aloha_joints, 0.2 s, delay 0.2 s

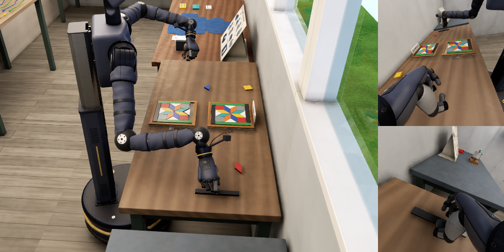R joints -11 42 29 96 4 -83 93, 376 -685 29, 32 -12 -94, -28 -96 3, 13, tips 17 27 107, 17 68 108, 6 43 74, -10 40 66, -22 39 59. L joints 77 67 -92 88 133 -74 -61, 441 300 112, -36 -15 -92, -24 97 -6, 12, tips 17 -28 107, 18 -66 108, 6 -43 74, -10 -40 66, -21 -39 59. Torso joints 732. Base. Camera 44 -1705 1095, 17 80 -58, 98 -20 0
[1.347, 1.177, -1.601, 1.533, 2.316, -1.289, -1.065, 0.12, 0.017, -0.028, 0.107, 0.018, -0.066, 0.108, 0.006, -0.043, 0.074, -0.010, -0.040, 0.066, -0.021, -0.039, 0.059, -0.189, 0.725, 0.507, 1.672, 0.073, -1.456, 1.622, 0.14, 0.017, 0.027, 0.107, 0.017, 0.068, 0.108, 0.006, 0.043, 0.074, -0.010, 0.040, 0.066, -0.022, 0.039, 0.059, 0.732, 0.000, 0.000, 0.000]

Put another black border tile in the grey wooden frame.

[1.345, 1.175, -1.602, 1.529, 2.317, -1.288, -1.068, 0.12, 0.017, -0.028, 0.107, 0.017, -0.066, 0.108, 0.006, -0.043, 0.074, -0.010, -0.040, 0.066, -0.021, -0.039, 0.059, -0.125, 0.641, 0.558, 1.672, -0.004, -1.458, 1.519, 0.14, 0.017, 0.027, 0.106, 0.017, 0.068, 0.108, 0.006, 0.043, 0.074, -0.010, 0.040, 0.065, -0.021, 0.039, 0.059, 0.733, 0.000, 0.000, 0.000]
